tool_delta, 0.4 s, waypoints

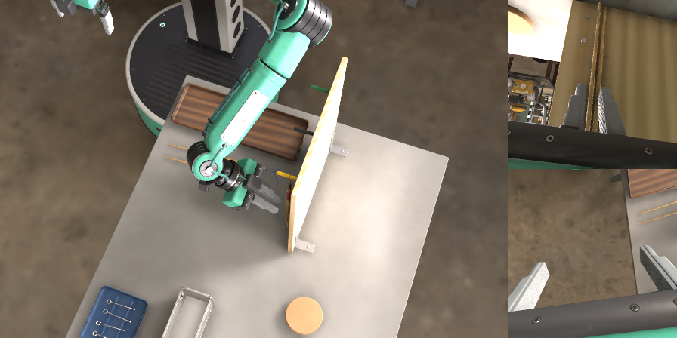R -407 1337 923, 0 100 0, 92 0 -40, 110. L 6 1585 575, 73 64 -26, 34 -1 94, 16. Camera 1759, -2 92 39, 100 3 0

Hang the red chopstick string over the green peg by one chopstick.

R500500500500500500500 L486497522500500500500
